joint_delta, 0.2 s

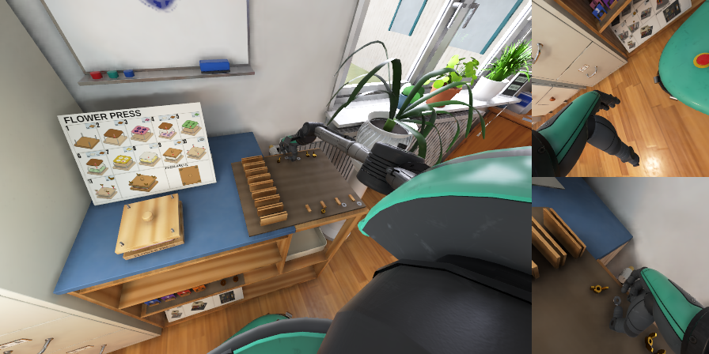R joints 51 48 -49 42 77 -40 -18, 600 -507 813, -1 -1 -100, 100 -2 -1, 15, tips 17 26 106, 17 69 107, 6 43 75, -10 40 66, -21 40 59. L joints -15 39 -54 57 -44 -21 100, 50 374 457, -34 19 -92, -94 -2 34, 96, tips 15 12 123, 21 -106 124, 4 -106 125, -13 -107 122, -28 -104 102. Torso joints 312. Base. Head -33 43. Camera 96 -45 1369, 58 -40 -71, -54 -84 3

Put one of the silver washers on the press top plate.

R499493502488502506491500t500500500i500500500m500499500r500500500l500500499 Lt500500500 B500500500
